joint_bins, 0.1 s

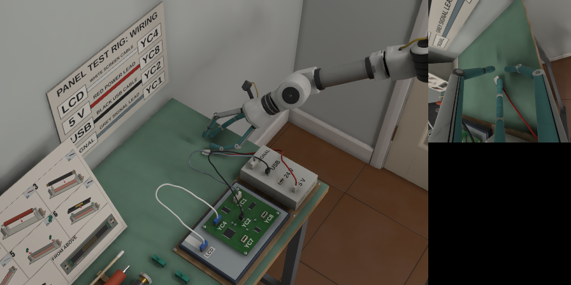R joints 49 55 -77 72 -78 16 -35, 711 -263 33, 67 37 -65, -56 -32 -76, 26, tips 0 -19 200, 17 10 199, -17 10 199. Torso joints 480. Base. Camera 172 761 1437, 29 -56 -78, -89 -46 0

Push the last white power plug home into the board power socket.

133 127 120 128 126 125 134 39 128 128 128 128 128 128 128 128 128 128 128 128 128
